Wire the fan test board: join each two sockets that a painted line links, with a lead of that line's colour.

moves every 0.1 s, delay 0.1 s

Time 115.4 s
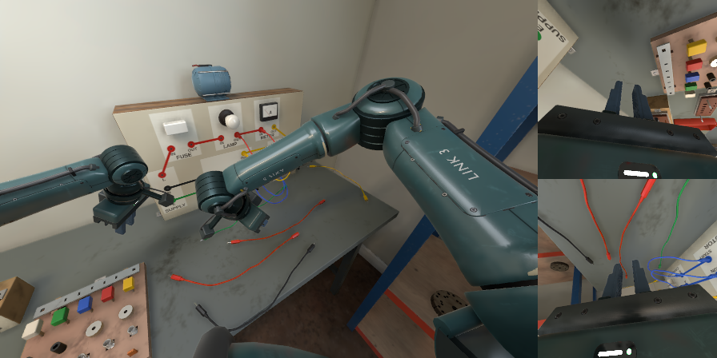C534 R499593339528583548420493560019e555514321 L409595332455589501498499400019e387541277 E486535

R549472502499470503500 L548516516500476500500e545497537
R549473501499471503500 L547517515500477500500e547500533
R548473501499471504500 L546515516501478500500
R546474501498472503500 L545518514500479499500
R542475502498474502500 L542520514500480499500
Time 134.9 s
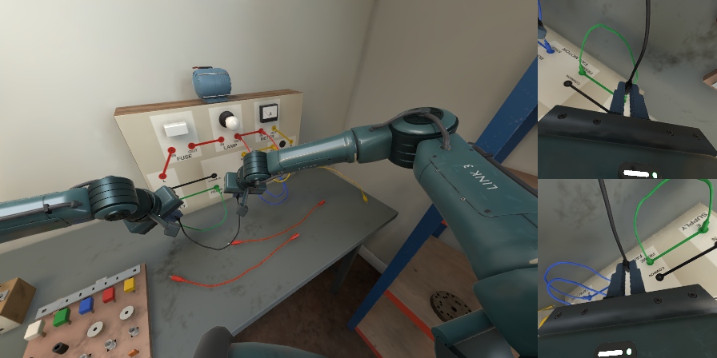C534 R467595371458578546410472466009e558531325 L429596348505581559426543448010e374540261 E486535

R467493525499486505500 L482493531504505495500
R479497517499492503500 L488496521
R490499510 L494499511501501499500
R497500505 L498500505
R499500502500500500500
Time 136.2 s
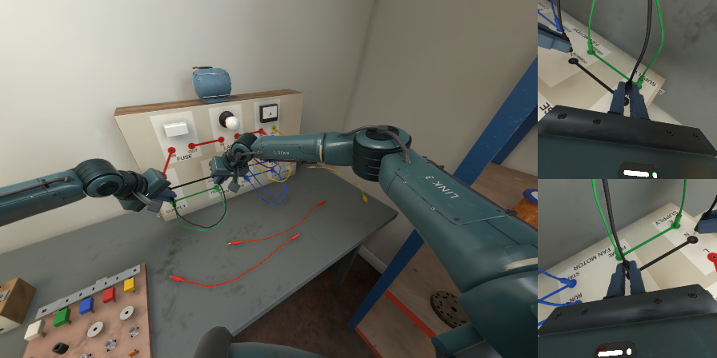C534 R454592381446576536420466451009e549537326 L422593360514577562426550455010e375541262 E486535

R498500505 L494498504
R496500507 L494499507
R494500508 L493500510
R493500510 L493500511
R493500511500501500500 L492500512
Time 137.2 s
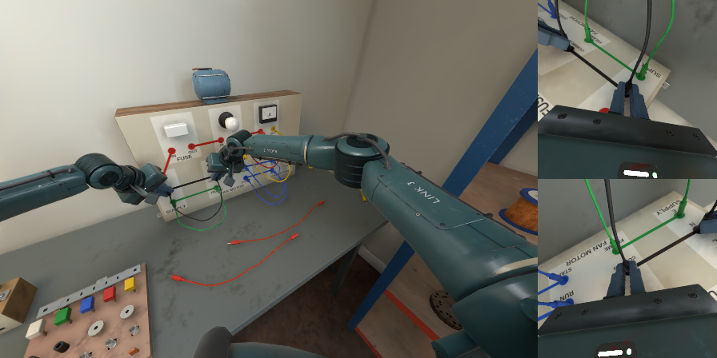C534 R450592389446577536419466452009e539541326 L416593367514577562426549455010e376542267 E486535

hold
R494501515
hold
hold
R495501513 L489499513
R496501511502502502500 L491499511503498501500
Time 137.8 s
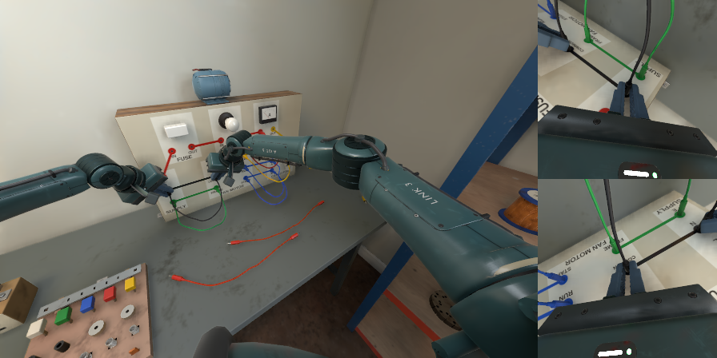C534 R450592388446576536419466452009e539541326 L416593367514577562426549455010e376542267 E486535

R498501506501501501500 L495500506502498500500
R501501502 L499500501501499500500
R501501500501501500500 L500500499
R502501499 L501500498
L501500498500500500500
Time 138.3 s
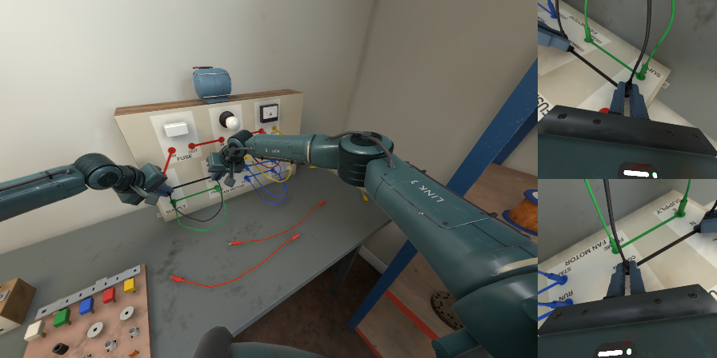C534 R451592387446576537419466452009e542539325 L417593366513577562426550455010e376542264 E486535

R502501499499500500500
hold
R502501499
R500499499500500500500 L500499499500500500500
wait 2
R501499499 L501499499
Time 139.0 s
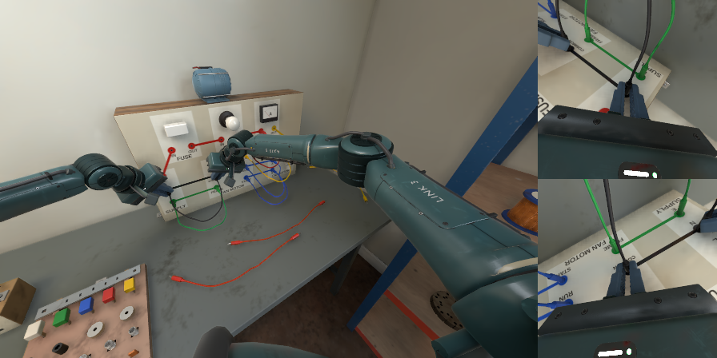C534 R451592387446576536420465452009e542540325 L417593366513577563426550455010e376542264 E486535

R500499500 L500499500
hold
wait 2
R500499499500500500510 L500499499500500500510
L500500499500500500509
R500500500
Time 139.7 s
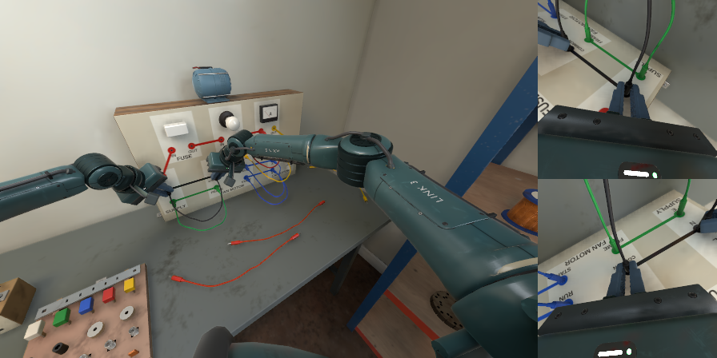C534 R451592387446576536419465452017e542540325 L417593366514577562426550455020e376542264 E486535

L500501500
R500501500
R502500498 L501500498
R505501495 L504500495
R510498490500500499500 L506497488
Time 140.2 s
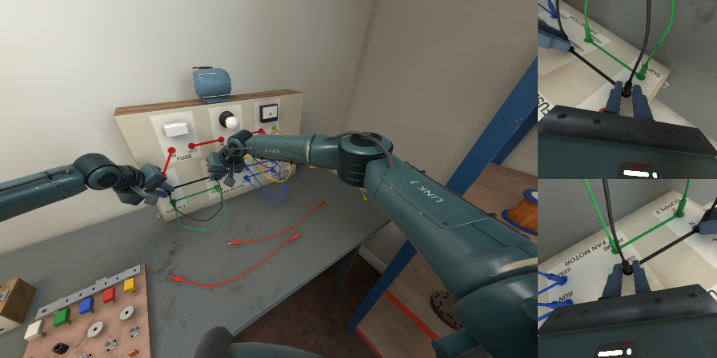C534 R451592387446576536419465452019e543539325 L417593365514577562426550455019e376542264 E486535

R514492484 L508493480
R516487482 L507488476
R516485484 L504486477
R514486487500502500500 L503484480499499500500
R513489488500506499500 L505481482499497501500
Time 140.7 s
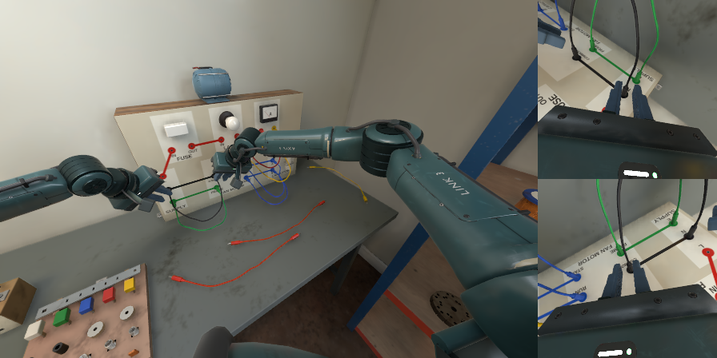C534 R459587379446576537419466452019e555532325 L420588355513577562426550454019e372540257 E486535

R517491483501511497500 L510476477497494503500
R523490475502517496500 L515469469496491505500e501478499
R530491468501523495500 L520465461495488506500
R536493464501527494500 L522466456493486507500
R540498466501529493500 L521476457492485507500
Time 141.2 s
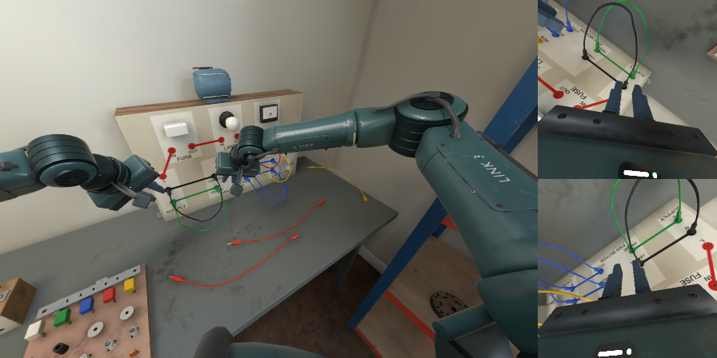C534 R470582366464578551407472477019e562519322 L428573339498581559431541440019e373530257 E486535

R541504470501530493500 L519488462492485507500
R541510473499530493500 L516501466491484507500e519481523
R542515476498530493500 L513511469491484507500e521485524
R543520479498530492500 L510523473491484506500e520493524
R543525482497530492500 L508533477490484505500e520504526
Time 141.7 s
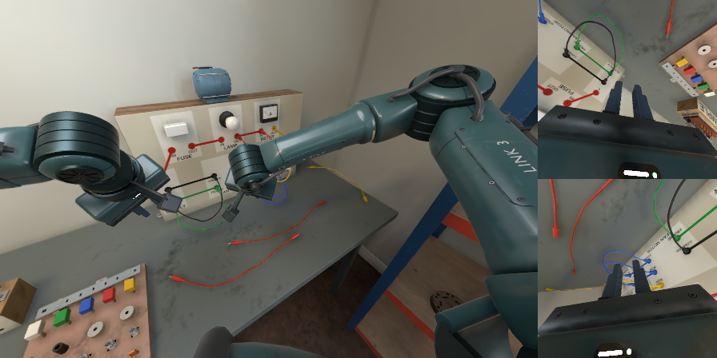C534 R492585351505580560406484529019e559515321 L436570320473586542447523418019e383521269 E486535

R542531487496530493500 L506547483490485504500e519516527
R543539491496530494500 L503561488490485504500e516528526
R539544495496527495500 L500569492491486503500e516534523
R534544498496523496500 L498571495492488502500e514537518
R526538499496518497500 L498560498494491501500e510532512
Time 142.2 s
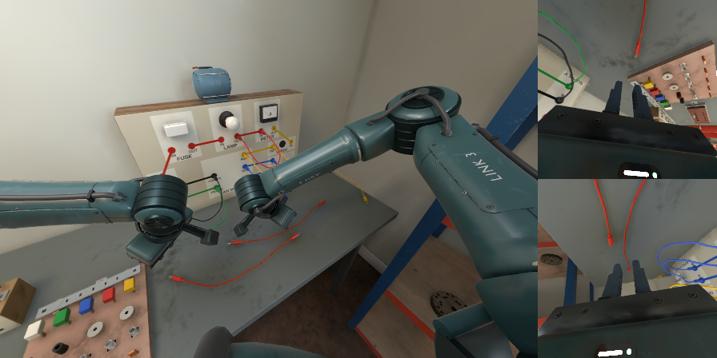C534 R514604345541581542432496573019e558526324 L438600312458589517471505405019e392536281 E486535

R516529500498511499500 L499543499497494500500
R508518500499505500500 L500526500499497500500
R502508500 L500512500
R500503500
R500501500500500500500
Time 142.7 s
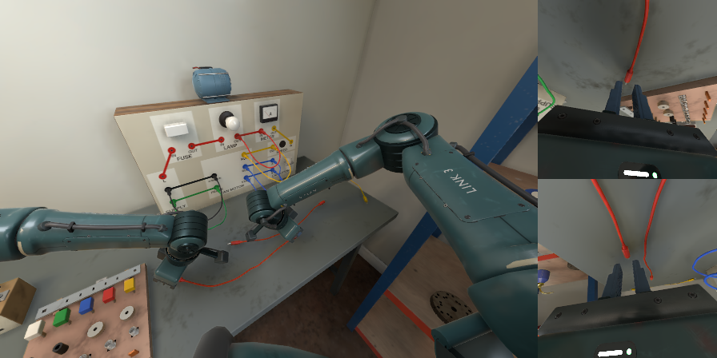C534 R520616345548581534443500582019e558532325 L437617312456589510478500402019e394543283 E486535

R500500500
hold
hold
R500501500 L500502501
R501503501 L499504501500501500500
R501509502 L499509501
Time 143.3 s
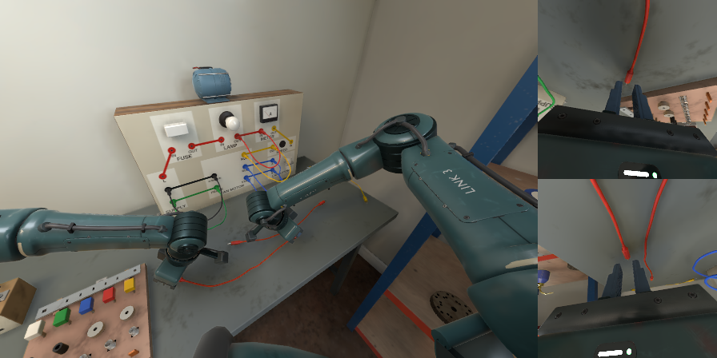C534 R520617346548581534443500582019e558532325 L437618312456589511477500403019e394544283 E486535

R502513502 L499513501499501500500
R501515501 L500515501
R500514501 L500514500500501500500
R500511500 L500510500
R500506500500500500480 L500506500500500500481
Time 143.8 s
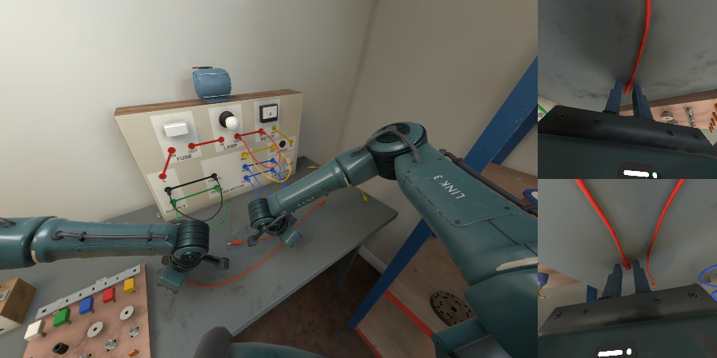C534 R521623346548581533443500582019e556536326 L437624312456589511476500403019e395547284 E486535

hold
hold
hold
hold
R499500501 L500502501
R499496501 L500498501
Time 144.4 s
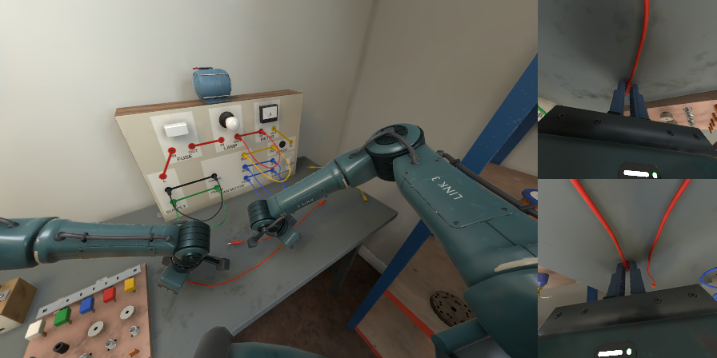C534 R521623346549581533443500582009e556536326 L437624312455589510476499403010e395547284 E486535

R498485500 L502487502
R496473498500499500500 L503474502501502500500e498482500
R494466497501495501500e503476497 L505465502502505500500
R492464496502490501500 L506463503503509500500
R489464495504484503500 L506464506505514500500
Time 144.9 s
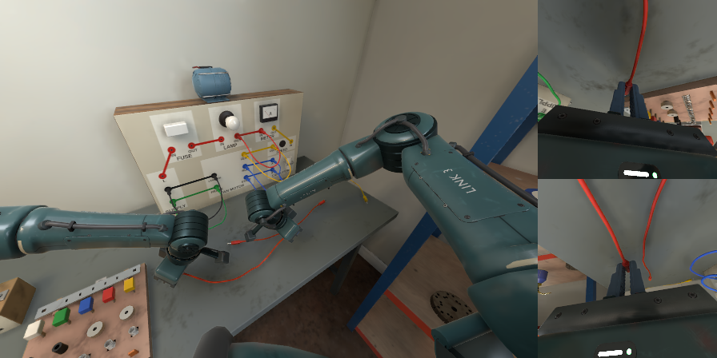C534 R518610345544581538437498578009e559527324 L439611313457589516469502405010e394539283 E486535

R487469493504478505500 L506468507507519500500
R486471493504474506500 L506470508508523500500
R485472493504472507500 L507471508509525499500
R484472492504471508500 L507471509509525498500
R484473492503471508500 L507471509509526497500
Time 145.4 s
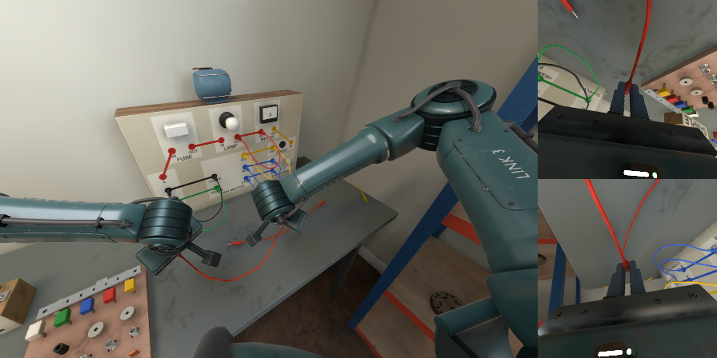C534 R510594341511580558409484539009e571516319 L443595318471585544434516427010e387530276 E486535

R485473492502471508500 L506472509508526496500e477489470
R485473492501471508500e540492480 L506472509508525495500e476491467
R485474493500473508500 L506473508507524495500
R486476494500476507500 L506475508506522495500
R489482495499481506500 L505481506504517495500
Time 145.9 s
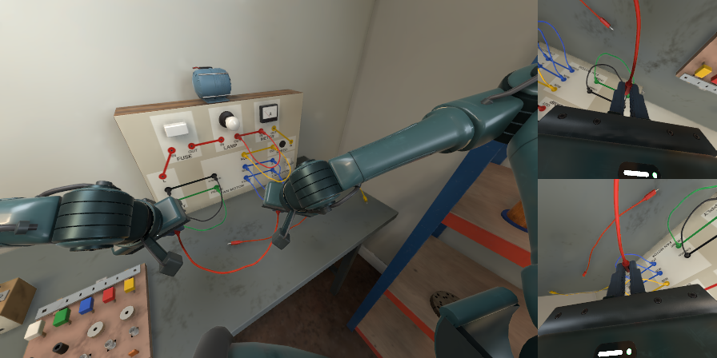C534 R502579337470578555405470491009e590513310 L446579322503579561411530466010e375526260 E486535

R493487496499486504500 L503487504503512497500
R496493499499492502500 L502493502502507498500
R499498500500497501500 L501497501500503499500
R500500500500499500500 L500499501
hold
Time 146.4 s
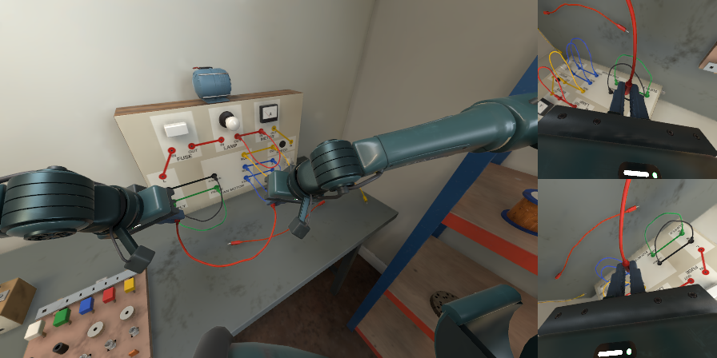C534 R500575336459577550409466478009e595514307 L447576323514577562409534478010e372527255 E486535

hold
R498500501500500501500 L499501501
R494499502499499502500 L498501503
R484496506499498505500 L495501507499498499500
R473493510498497508500 L491502512499497498500
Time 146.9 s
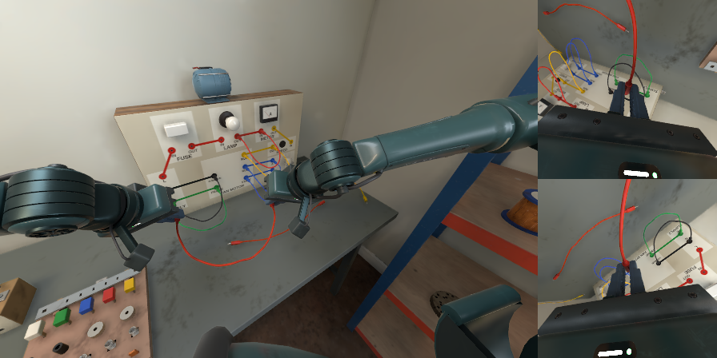C534 R497575337456576548410463477009e594515308 L446576325513577562409534477010e372527255 E486535

R459490515497495512500e482500512 L486503519499495498500
R450488519495493515500 L482504524498494497500e501502502
R443486522494492517500 L481504527498494497500e502501504
R440485523494492518500 L480505529498494497500e502502505
R439485524494492518500 L480505529498493496500e503501506
